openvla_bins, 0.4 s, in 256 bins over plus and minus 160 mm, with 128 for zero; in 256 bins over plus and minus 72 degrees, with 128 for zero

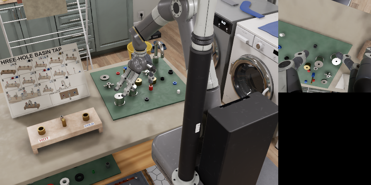R 9 -41 1528, 2 80 60, -80 38 -47, 88, tips 0 -63 176, 30 124 157, 0 48 177, -30 124 157. Base. Camera 1054, -2 -79 -61

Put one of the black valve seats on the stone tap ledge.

137 139 156 128 125 126 92 128 137 128 128 128 128 128 115 117 128 128 128 128 128 128
